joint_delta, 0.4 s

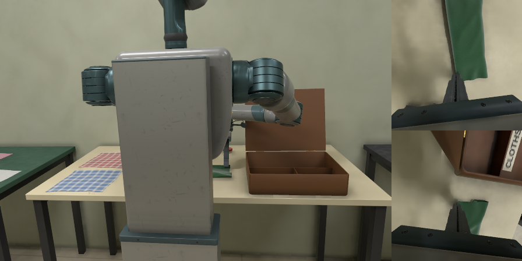R joints 67 23 -79 80 -103 92 -35, 623 -112 31, -18 2 -98, -98 -1 18, 2. L joints 83 23 -108 80 -84 73 -33, 622 118 30, -17 -2 -98, -98 0 17, 2. Torso joints 757. Base. Camera -786 -164 535, 96 14 -23, 13 -99 -4

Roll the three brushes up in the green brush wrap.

R497497498489500498493501 L494497501488504501491501 B500500500
